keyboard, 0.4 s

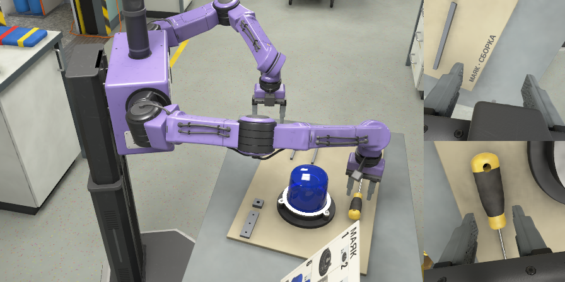R 402 954 972, 0 100 0, -93 0 37, 46. L 161 885 1256, 0 100 0, -100 0 9, 78. Base. Camera 1864, -2 61 79, 100 3 0

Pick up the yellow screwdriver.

R> f22
